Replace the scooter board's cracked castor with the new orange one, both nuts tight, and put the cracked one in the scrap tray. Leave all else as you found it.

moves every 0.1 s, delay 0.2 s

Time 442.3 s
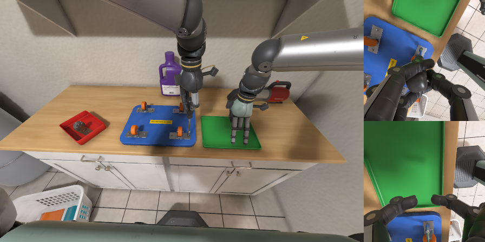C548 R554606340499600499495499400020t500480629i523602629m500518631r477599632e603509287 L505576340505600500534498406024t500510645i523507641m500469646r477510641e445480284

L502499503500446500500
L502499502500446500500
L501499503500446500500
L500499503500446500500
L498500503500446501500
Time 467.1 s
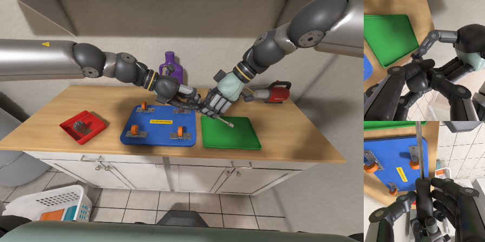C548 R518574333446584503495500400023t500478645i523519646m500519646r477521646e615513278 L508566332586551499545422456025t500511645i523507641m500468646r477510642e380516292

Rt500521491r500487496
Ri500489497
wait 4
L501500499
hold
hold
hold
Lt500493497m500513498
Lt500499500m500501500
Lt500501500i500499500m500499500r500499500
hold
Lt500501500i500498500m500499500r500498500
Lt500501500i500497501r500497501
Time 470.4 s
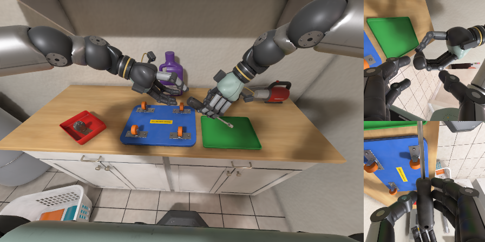C548 R518574333446584503495500400021t500480644i523519646m500519646r477521646e615513278 L493557333586550499545422457072t500535645i523467646m500445647r477467646e370518281

R519508502500500493500 L478505503493494511500m500503500r500499500e503486493
R529514504500500489500 L467508505489491517500m500503500
R533520504499500485500e489486502 L459510508487488522500m500503500
R532526504499500484500t500520492i500489496 L455511508486486525500m500503500e514477499
R528532505499500483500 L453512508486484526500m500503500e518477504
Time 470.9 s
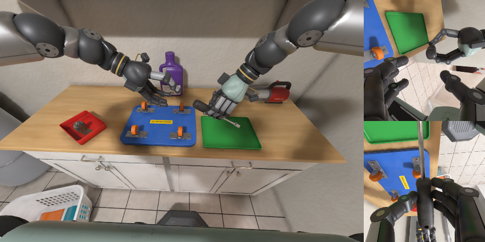C548 R526578334455589502495500400021t500480644i523519646m500519646r477521646e615511278 L484560335578563500560426469071t500537645i523465646m500448647r477465647e371514278

R522538504499501483500 L454513508488482526500m500503500e521479508
R518541503500501484500 L455512509490482526500m500503500e523482511
R518543502500500484500 L454512508492481526500m500503500e525483513
R518541502500500486500 L455512507494480525500m500503500e527480511
R516540501500501489500 L457513507496481525500m500504500e531476508
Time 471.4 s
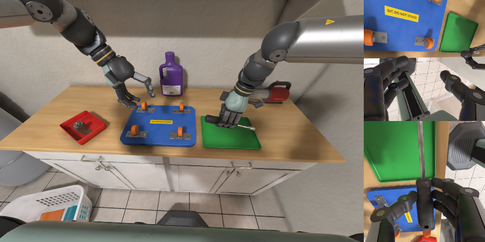C548 R541597337483599500495499400021t500480645i523519646m500519646r477521646e606508284 L458568340541591500591459507067t500537645i523465646m500452647r477464647e379503279

R513541500500501493500e492521519 L464511506497484521500e530480508
R509540500500500497500e500531518 L475507504498489515500m500503500
R505535500 L486504502500493510500m500503500
R502527500501500499500 L494501500m500503500
R500518499 Lm500504500
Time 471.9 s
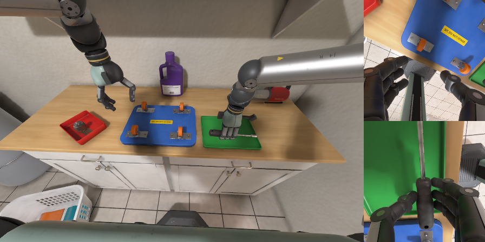C548 R549621338500600499494499400021t500480645i523519646m500519646r477521646e601516295 L437574344504600500592496538063t500537645i523465646m500457647r477464647e391494282

R499509498
R499503498 Lm500503500
Lm500503500
Lm500503500
Lm500503500
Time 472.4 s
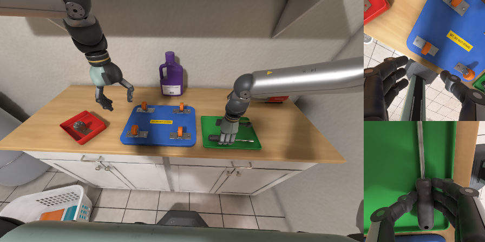C548 R549630338501600500494500400021t500480645i523519646m500519646r477521646e601522297 L435574344500600500591500541058t500537645i523465646m500461647r477464647e393493283

hold
Rt500510496i500494498m500494498r500493498
Rt500501500i500499500m500499500r500499500
Rt500499500i500501500m500501500r500501500
hold
Rt500500499i500501500m500501500r500501500
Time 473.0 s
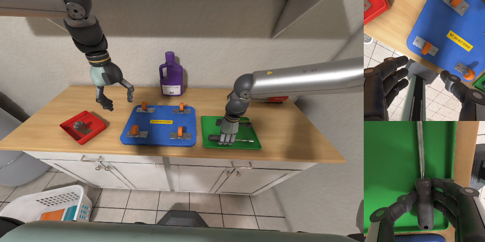C548 R549630338501600500494500400023t500479645i523520647m500519646r477521646e601522297 L435575345500600500591500540055t500537645i523465646m500464647r477464647e393493283

Rt500499500i500501500m500501500r500501500
R500500499t500495500i500505500m500505500r500505500
Rt500490500i500509500m500509500r500509500
Rt500487500i500511500m500511500r500511500
Rt500491500r500507500
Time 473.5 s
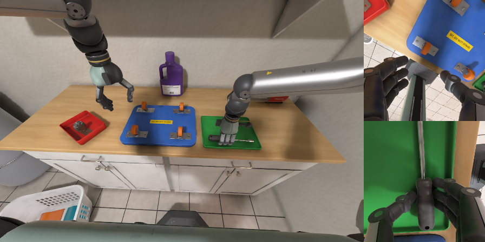C548 R549630338501600500494500400029t500476645i523523647m500523646r477525647e601522297 L435575345500600500591500540055t500537645i523465646m500464647r477464647e393493283

Rr500503500
hold
R500495499
R500487499
R500475499
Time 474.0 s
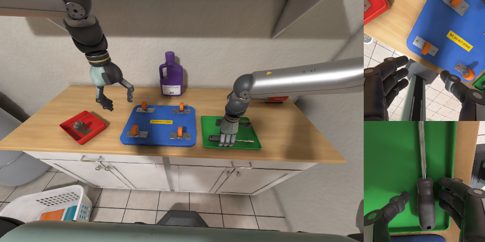C548 R549630338501600500494500400049t500466645i523533647m500532647r477533647e601522297 L435574345500600500591500540055t500537645i523465646m500464647r477464647e393493283

R501461499
R503453498
R507452498e503476483
R512453499500500501500e504477481
R516455500
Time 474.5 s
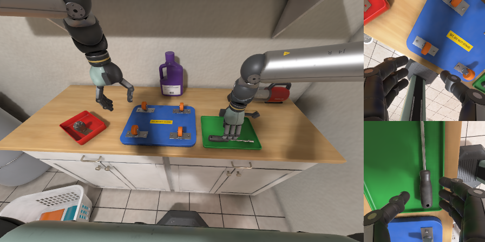C548 R550612338501600500494500400049t500465645i523533647m500533647r477533647e602515292 L435574345500600500591500540055t500537645i523465646m500464647r477464647e393493283

R519456500
R520456499e501479480
R519458499e496475479
R518459499499500500500e494476481
R515466499e492479484
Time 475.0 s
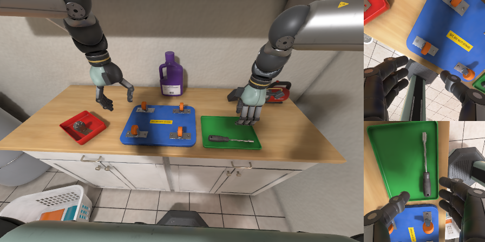C548 R559588338500600500494500400049t500465645i523533647m500533647r477533647e605503281 L435574345500600500591500540055t500537645i523465646m500464647r477464647e392493283

R511476499500500500500e492483488
R506487499
hold
hold
hold
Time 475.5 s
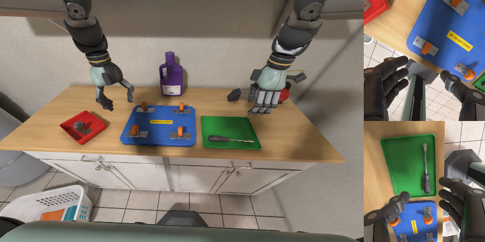C548 R565574338499600500494500400049t500465645i523533647m500533647r477533647e603494272 L435575345500600500591500540055t500537645i523465646m500464647r477464647e393493283

hold
hold
hold
R500499499
hold
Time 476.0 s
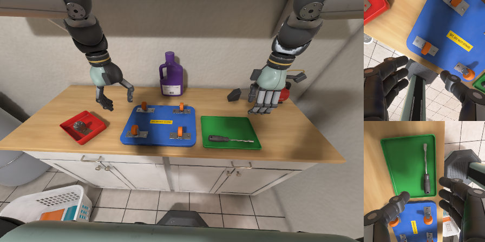C548 R565574338500600500494500400049t500465645i523533647m500533647r477533647e603494272 L435575345500600500591500540055t500537645i523465646m500464647r477464647e393493283

hold
hold
hold
hold
hold
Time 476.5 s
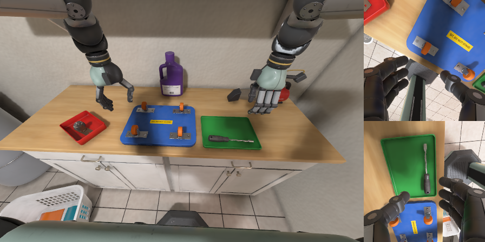C548 R565574338500600500494500400049t500465645i523533647m500533647r477533647e603494272 L435575345500600500591500540055t500537645i523465646m500464647r477464647e393493283

done
